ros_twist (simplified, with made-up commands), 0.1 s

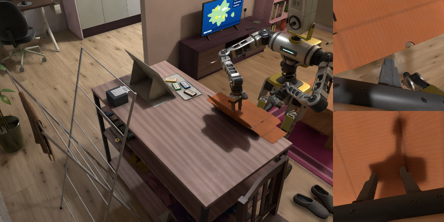R 461 -50 897, 0 17 -98, 100 2 0, 50. L 262 43 848, 46 -26 -85, -55 -83 -4, 0. Base. Camera 1688 813 2058, -47 -62 -63, -79 61 -1

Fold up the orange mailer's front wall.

right_twist: {linear: {x: 0.001, y: 0.007, z: -0.124}, angular: {x: 0.00, y: 0.00, z: 0.00}}
right_gripper: {position: 0.050}
left_twist: {linear: {x: -0.006, y: -0.005, z: 0.000}, angular: {x: 0.07, y: -0.05, z: 0.00}}
left_gripper: {position: 0.000}
cmd_vel: {linear: {x: 0.000, y: 0.000}, angular: {z: 0.00}}
